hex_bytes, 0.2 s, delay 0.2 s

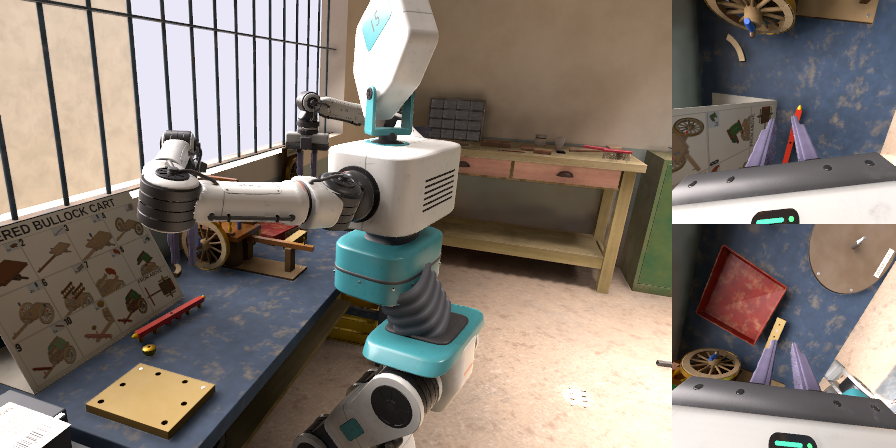R -80 346 1465, -1 100 0, 100 0 -8, 26. L -329 415 1001, -4 100 6, 99 4 -9, 28. Base. Camera 1334, 1 31 95, 100 -4 0

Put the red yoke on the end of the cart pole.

800800800800800800CBC6A78548DA7D37BB9A0C1D800800800
